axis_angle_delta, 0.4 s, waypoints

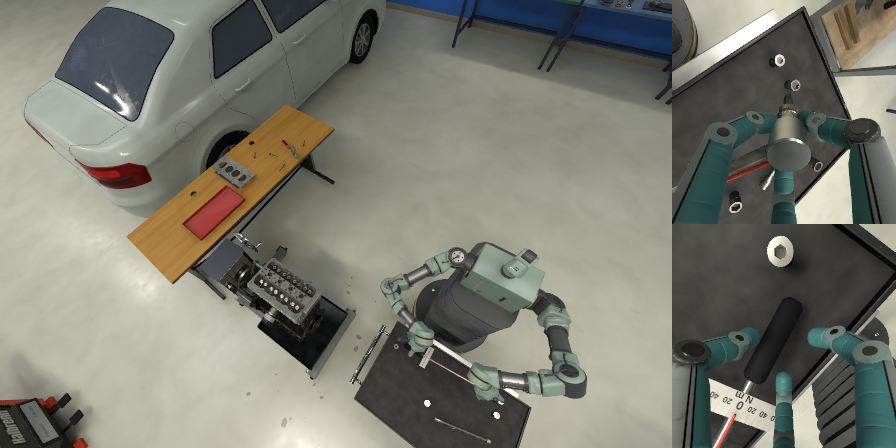R 491 -179 901, 9 0 -100, -100 0 -9, 53, tips 0 -35 146, 30 17 147, -30 17 146. L 505 167 1034, 1 49 -87, 1 87 49, 15, tips 0 22 145, 12 -7 145, -9 -5 145. Base. Camera 783 -302 2515, -36 -35 -87, -58 81 -9

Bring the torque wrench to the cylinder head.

right position: 0.4 0.1 -5.7; rotation: -0.76 -0.63 -0.16 0.1; gripper: 5.4; thumb: 0.0 0.0 0.0; index: 0.0 0.0 0.0; middle: -0.1 0.0 0.0
left position: 0.0 0.0 0.1; rotation: -0.10 -0.41 0.91 0.1; gripper: 0.0; thumb: -0.1 -2.3 -1.2; index: -2.7 1.9 -2.3; middle: 2.2 1.6 -1.8
base: 0.0 0.0 0.0
